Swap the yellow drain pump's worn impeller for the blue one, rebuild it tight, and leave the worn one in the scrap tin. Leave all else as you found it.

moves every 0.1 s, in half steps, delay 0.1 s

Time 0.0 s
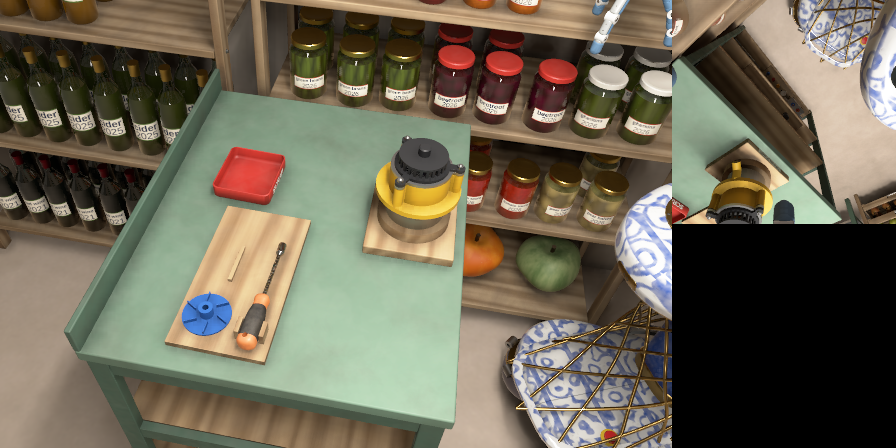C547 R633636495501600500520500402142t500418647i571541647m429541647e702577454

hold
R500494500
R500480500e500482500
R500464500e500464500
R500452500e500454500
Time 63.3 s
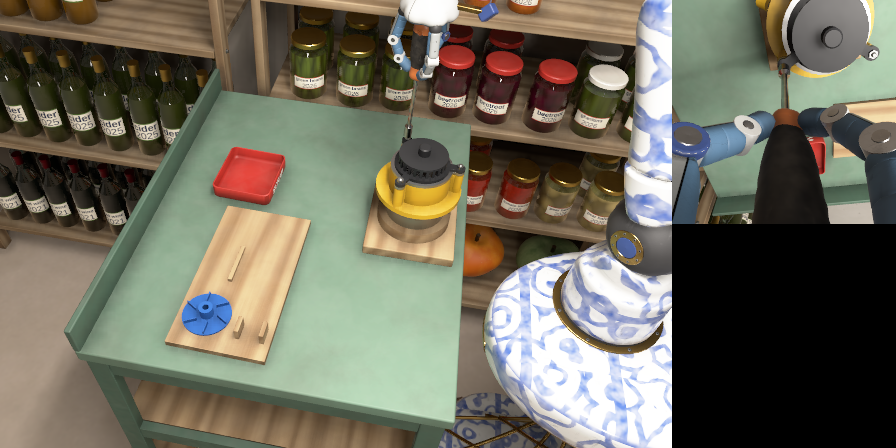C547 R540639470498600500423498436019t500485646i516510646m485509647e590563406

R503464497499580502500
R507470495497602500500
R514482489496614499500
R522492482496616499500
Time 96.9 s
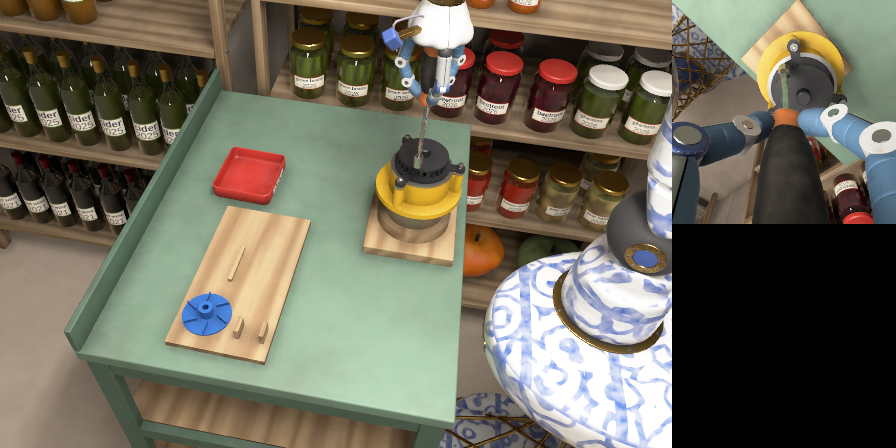C547 R539633441502600499511501599019t500485646i517510646m485509646e597558388

R468500489501612498500t502511495
R469500488501610498500t502511495
R472500487501600498500t502511494
R479500491500576500500t502511494
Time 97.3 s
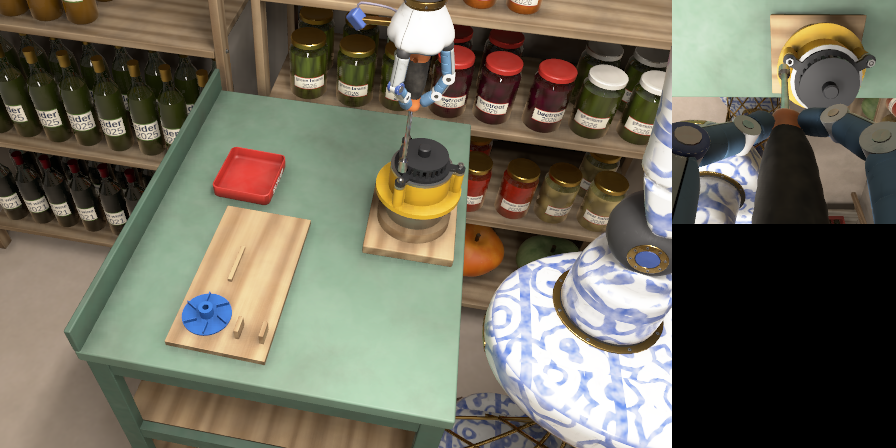C547 R532633439503600498578499563019t500485646i517510646m485509646e593559389

R487500494500550500500t502511494
R496498499502524501500t502511495
R500498500502508501500t502511495
Rt502511495
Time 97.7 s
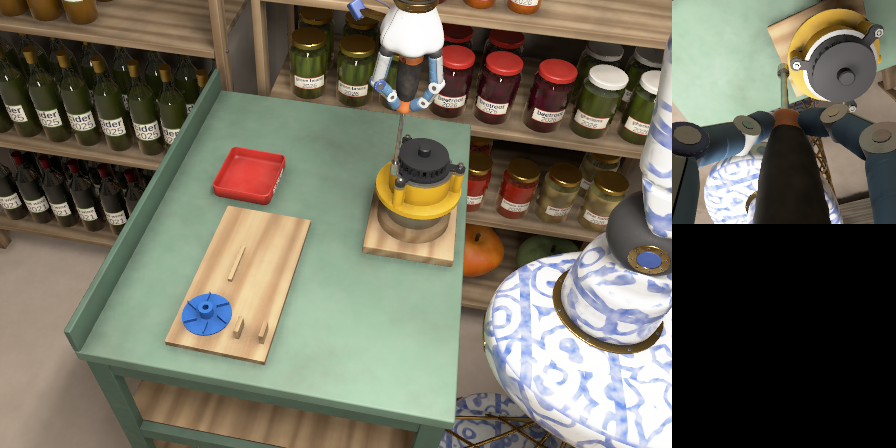C547 R531633438502600499590499543019t500485645i517510646m485509646e593559389

R500500500t502511495
R502502501t502511495
R512514510501500498500t502511495
R523528519t502511494
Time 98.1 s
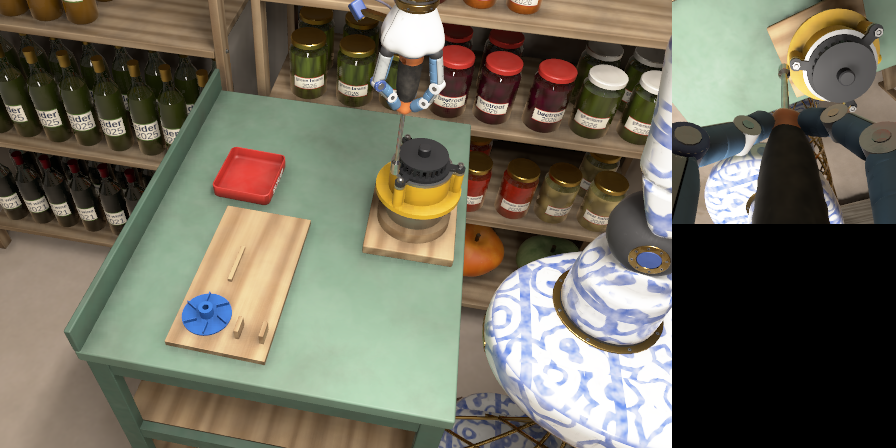C547 R532634439502600499590498543019t500485646i517510646m485509646e593559389

R517528517t502511494
R506522505500492500500t502511494
R500516500500452500500t502511495
R501514498501406498500t502511495
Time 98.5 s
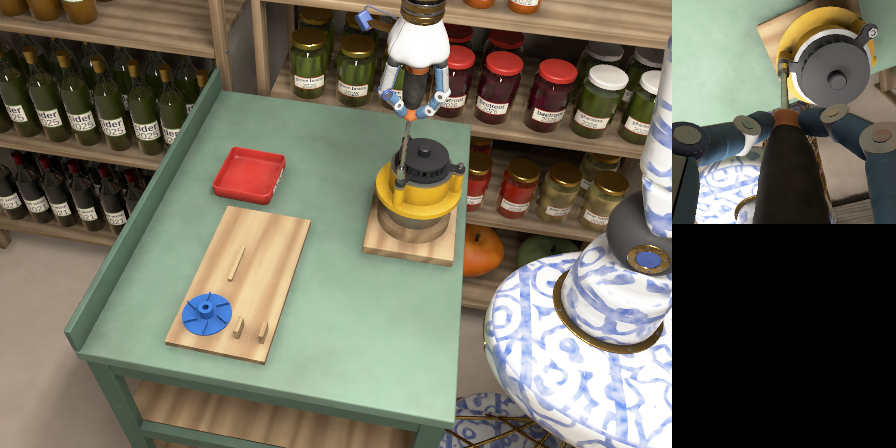C547 R534639441503600499584498555019t500485645i517510646m485509646e593559390

R500506500503384500500t502511495
R501502498500380500500t502511495
R502502501500378500500t502511495
R502502501500376500500t502511495
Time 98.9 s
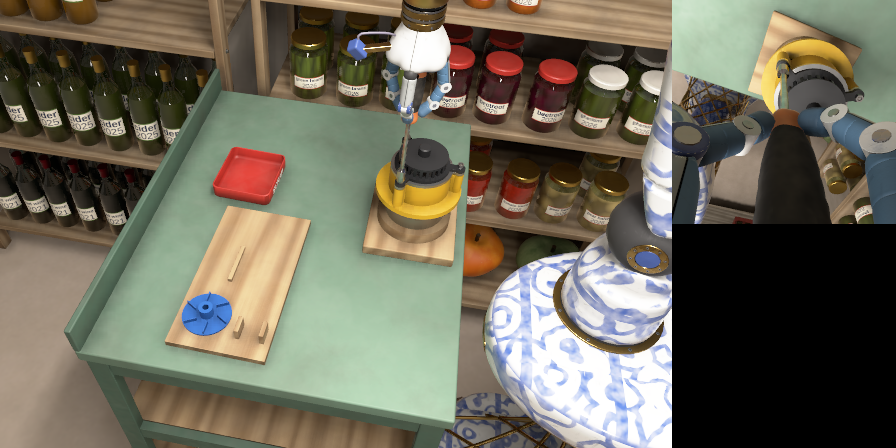C547 R534640441502600502512498599019t500485645i517510646m485509646e594559389

R502502501500378500500t502511495
R502502501501378498500t502511495
R500502503501378498500t502511495
R499502502500376500500t502511495
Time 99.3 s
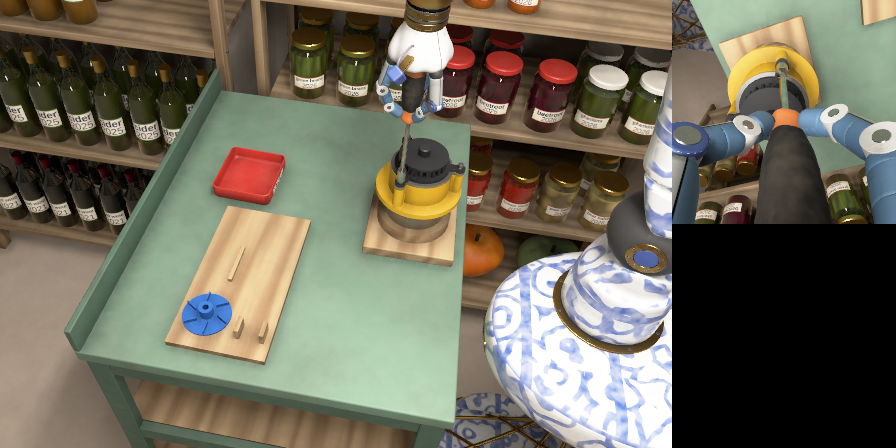C547 R534640441500600503430498572019t500485645i516510646m485509646e595558389

R499502502500376500500t502511495
R499502502501378498500t502511495
R500502500501378498500t502511495
R499502502500378500500t502511495
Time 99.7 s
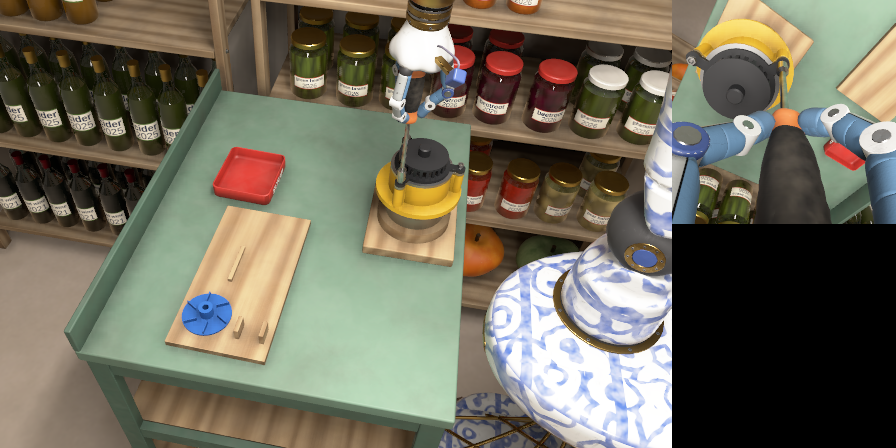C547 R534640441498600502401498490019t500485645i516510646m485509646e596558389

R499502502500378500500t502511495
R499502502501378498500t502511495
R497502500501376498500t502511495
R497502500500378500500t502511495
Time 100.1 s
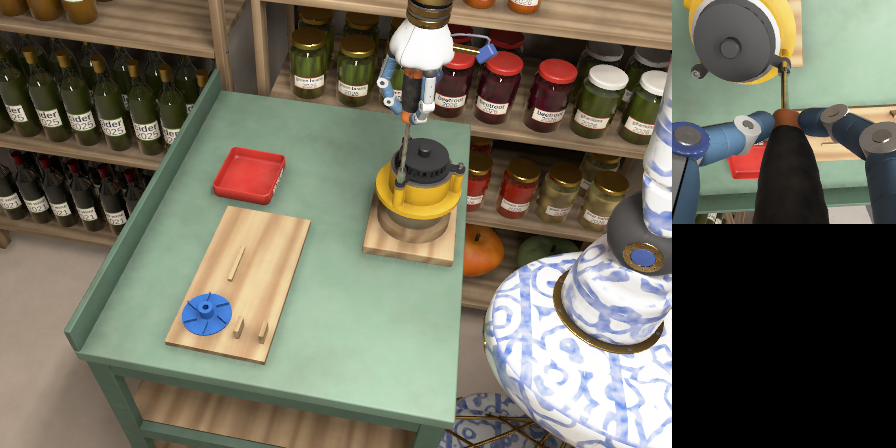C547 R534640442498600499445498416019t500485645i516510646m485509646e595559390

R498502499500376500500t502511495
R498500499500386500500t502511495
R498494499500428500500t502511495
R500488500500480500500t502511495
